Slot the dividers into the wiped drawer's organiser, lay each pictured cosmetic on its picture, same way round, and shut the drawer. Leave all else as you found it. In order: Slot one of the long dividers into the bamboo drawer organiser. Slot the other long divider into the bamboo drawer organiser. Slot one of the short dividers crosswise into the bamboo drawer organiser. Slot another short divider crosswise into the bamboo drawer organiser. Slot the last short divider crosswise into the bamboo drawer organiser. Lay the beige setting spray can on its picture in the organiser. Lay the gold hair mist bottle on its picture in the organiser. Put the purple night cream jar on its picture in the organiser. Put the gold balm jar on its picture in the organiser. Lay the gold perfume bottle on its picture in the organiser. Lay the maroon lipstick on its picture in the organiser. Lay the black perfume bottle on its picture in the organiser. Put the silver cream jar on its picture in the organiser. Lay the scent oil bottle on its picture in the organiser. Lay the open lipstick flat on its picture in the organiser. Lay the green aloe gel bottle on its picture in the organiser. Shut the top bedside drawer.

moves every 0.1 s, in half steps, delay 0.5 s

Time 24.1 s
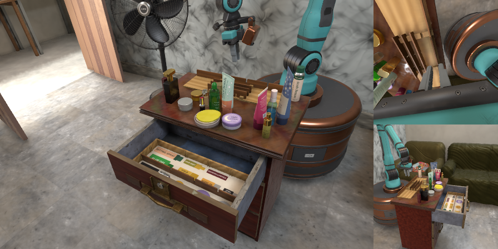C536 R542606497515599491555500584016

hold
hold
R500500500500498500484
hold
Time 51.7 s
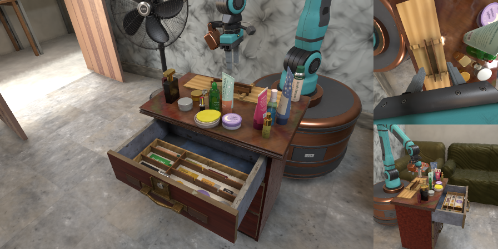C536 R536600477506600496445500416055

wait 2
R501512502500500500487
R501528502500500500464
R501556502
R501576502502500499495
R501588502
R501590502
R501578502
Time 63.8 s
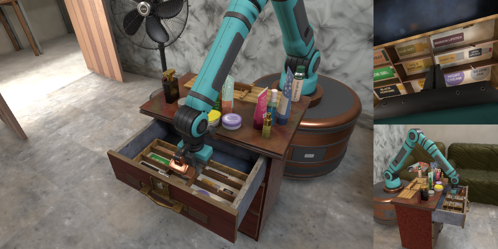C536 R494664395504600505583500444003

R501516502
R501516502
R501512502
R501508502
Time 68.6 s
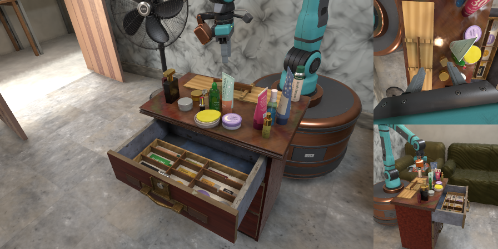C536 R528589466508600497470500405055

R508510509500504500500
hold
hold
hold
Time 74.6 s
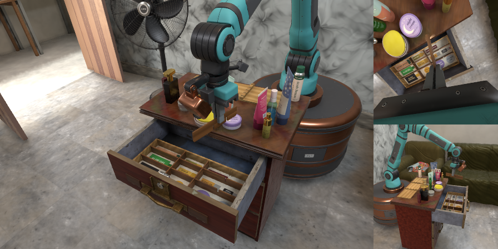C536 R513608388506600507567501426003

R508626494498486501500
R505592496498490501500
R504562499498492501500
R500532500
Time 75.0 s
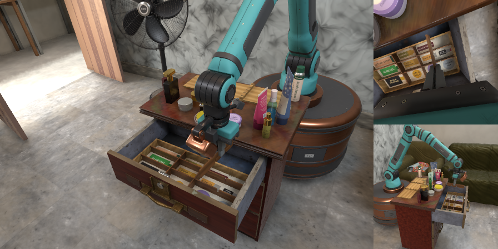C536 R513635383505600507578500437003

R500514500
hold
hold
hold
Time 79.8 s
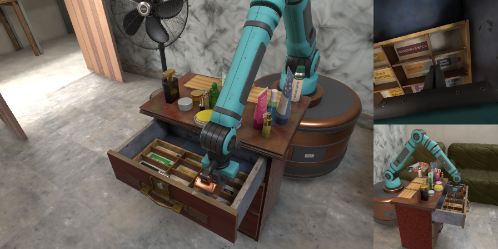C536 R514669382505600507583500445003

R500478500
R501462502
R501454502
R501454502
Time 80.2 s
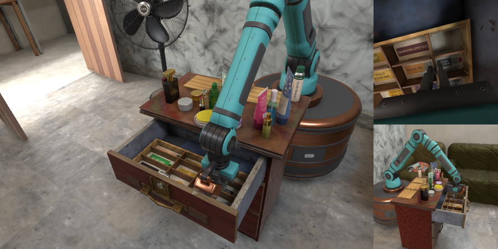C536 R514670382505600507583500445014

R501468502
hold
hold
R498496501
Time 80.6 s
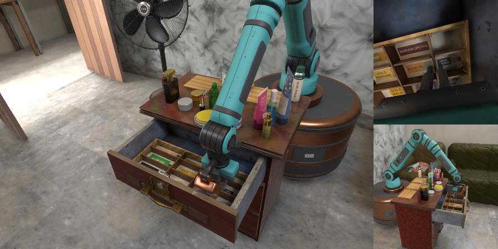C536 R514667382505600507583500445014

hold
hold
R504480507502502499500
R509460511503504498500
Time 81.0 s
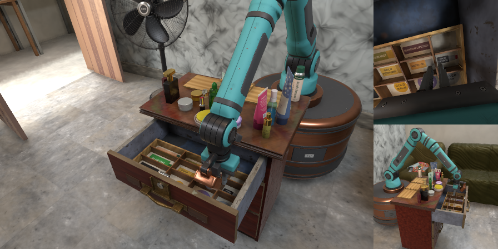C536 R514662382505600507583500445014

R519424518508506494500
R527396525512508492500
R534368532515508490500
R541352537515510487500
R544340540517512486500
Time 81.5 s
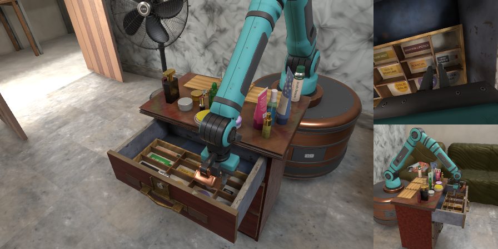C536 R514661382505600508583500445014

R546338543518512484500
R549338548521514484500
R554342552522516483504
R562346560524518478500
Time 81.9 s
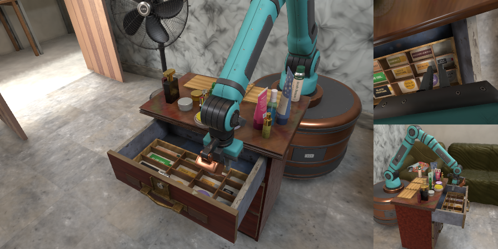C536 R517648385509599512581500442014

R568350568526522475507
R578358578528524472500
R587368586529528470506
R597380595529532464500
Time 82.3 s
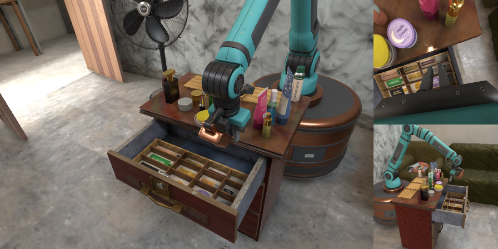C536 R525620392518596522577500436014

R605394604531536460507
R613412612529538456500
R618428616530540453508
R623446619526542450500
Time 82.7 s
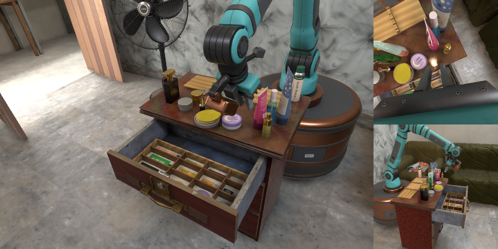C536 R536598402533589531569500427028

R624460620526544448508
R625474619521544448500
R622486618518542451505
R612514611512534462500
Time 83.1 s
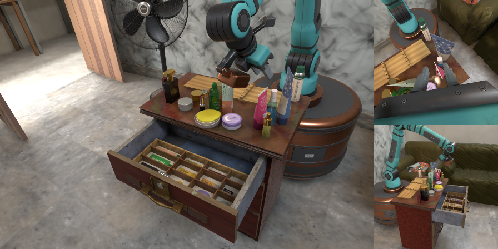C536 R550583416553577535556500417035

R598542602507522477500
R575570579501508494500
R551582556498498508500
R529574535497492514500
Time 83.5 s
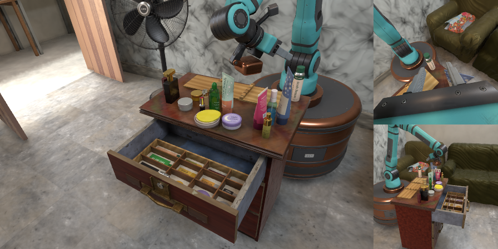C536 R569576434578555529535499406051

R514556519497490514500
R506532512
R503514505499496506500
hold
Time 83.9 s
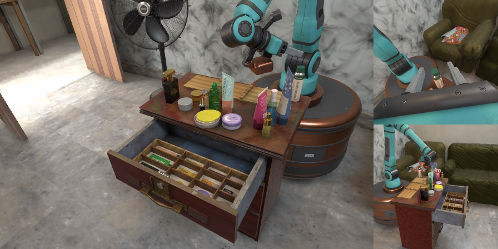C536 R586582452590540519521500402056

hold
hold
hold
hold
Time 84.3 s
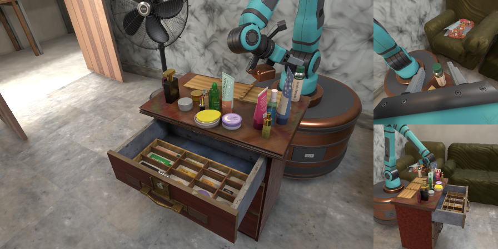C536 R589590455586546522525500403056

hold
R502500501
hold
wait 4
R509516504500500500497
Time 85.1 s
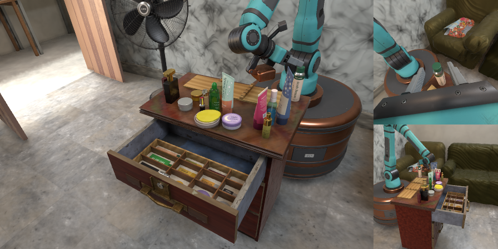C536 R589591455586547522525500403056

R519534507500500500496
R532558511500500500496
R538570512500500500496
R536564512499500502496
R529550510499500502496
R517528506499500502497
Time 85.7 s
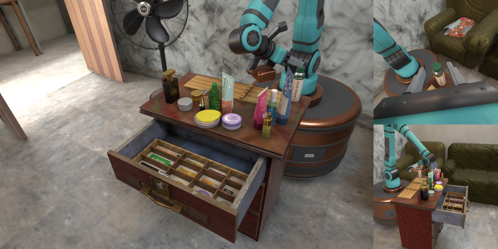C536 R589592455586547522525500403052

hold
hold
R502498501500500500496
hold
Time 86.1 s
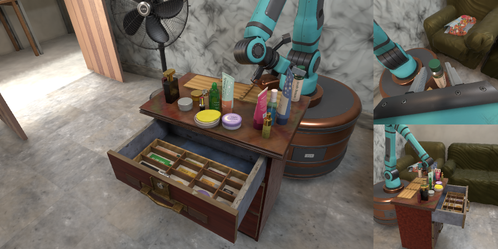C536 R595603457586547522525500403044

R500498500500500500496
hold
R499498502500500500496
hold
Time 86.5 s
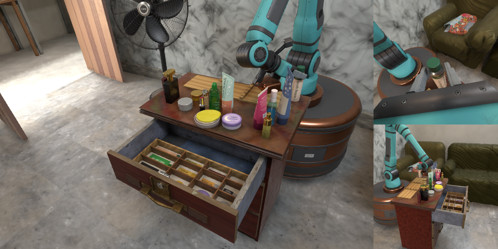C536 R596605457585547522525500403039

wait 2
R500480500
R496460501499502502500
R477430502498502508500
R453408504498506514500
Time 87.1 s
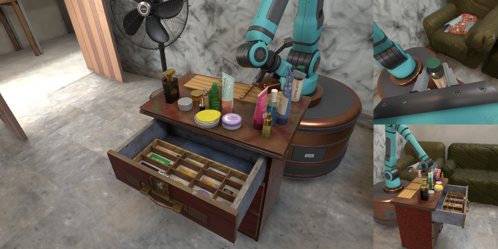C536 R596605457585547522525500403035

R425390503498508522500
R403382501500510527500
R386382496501512531500
R373386491501512533500
R363398483503514537500
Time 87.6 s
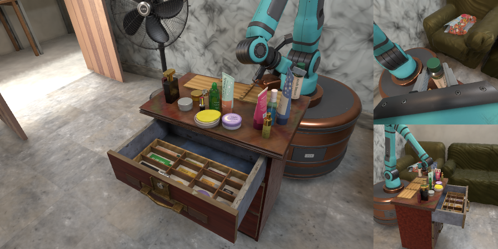C536 R595601457585548522525500403035

R354410478505514540500
R345426471508516542500
R337440464509518542500
R332456458510518541500
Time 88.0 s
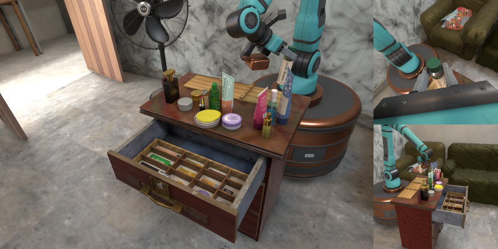C536 R582584457579559517520503402035

R329472452511518541500
R328488450514518541500
R329502447515518540500
R329518447517518540500
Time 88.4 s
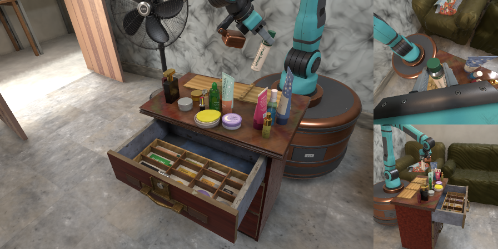C536 R559569454566574513511508401035

R331534446518516537500
R337554448519516537500
R345572450520516534500
R358594455519514532500
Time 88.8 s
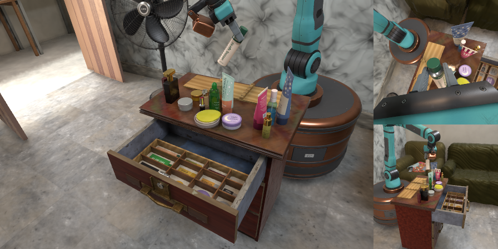C536 R533563447550586512498515401035

R371612461519514527500
R388630467517512523500
R406644472515510519500
R424656476513508517500
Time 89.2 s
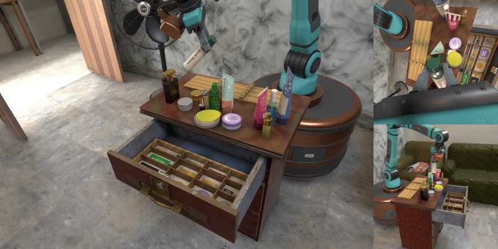C536 R510566440535592516487521403035

R442664480512508513500
R458670487509506510500
R469672490506506506500
R481670494506504504500
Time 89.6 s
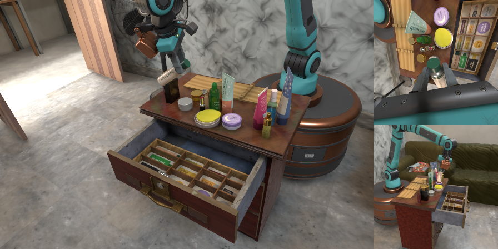C536 R485583432521595524474529408035

R490664497503506503500
R495646498503504503500
R498622501
R500588500501502502500
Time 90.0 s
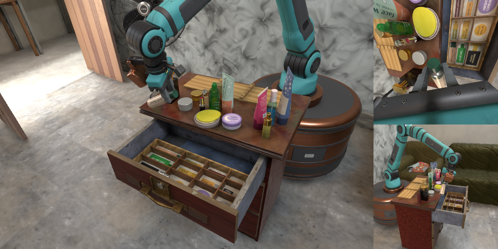C536 R474607429515594530467534412035

R500558500
R502532499
hold
hold
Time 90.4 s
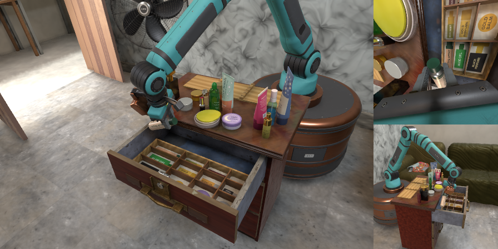C536 R471634428515594532464535413035

hold
hold
hold
hold
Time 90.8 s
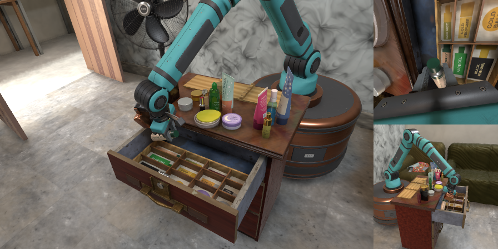C536 R471646428514594532463535414035

hold
R500510500503500501500
R499524498503498501500
R499542498
R501550497
R502550499
R502544499501502502500
R504534498501506502500
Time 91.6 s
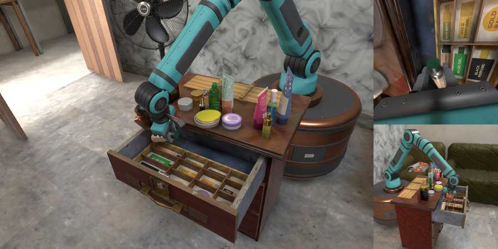C536 R471648428514593533463536414035

R504528498500510500500
R506522498500510500500
R504516498500510500500
hold
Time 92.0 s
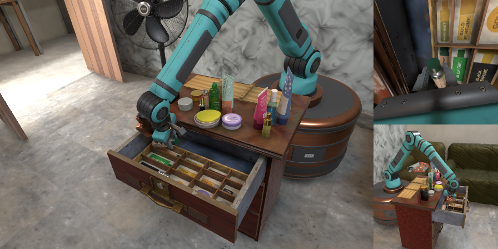C536 R471656427514593534464536414035

hold
hold
hold
R501498502500500500510
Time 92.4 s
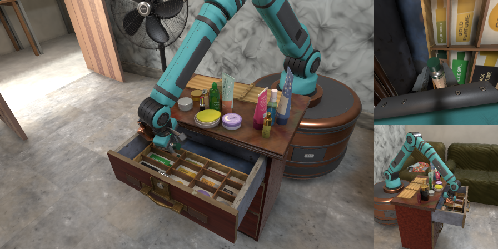C536 R472660427515593533460537416035

R501498502500500500508
hold
hold
R501492497
R499482494
